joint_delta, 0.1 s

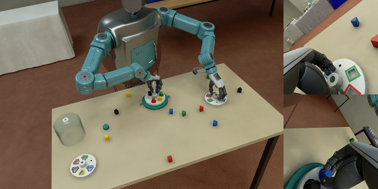R joints 84 57 -93 136 69 -47 -8, 361 -103 50, 13 0 -99, 6 100 1, 13, tips 15 32 124, 24 60 125, 6 59 125. L joints 85 28 -86 85 44 -64 62, 636 115 32, 0 0 -100, -100 7 0, 42, tips 15 -18 124, 24 -75 125, 6 -76 125. Torso joints 236. Base. Camera 1203 -813 941, -63 45 -64, 65 76 -10

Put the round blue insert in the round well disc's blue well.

R500500500500500500500487t500502500i500499500m500499500 L500500500500500500500492t500495500i500505500m500504500
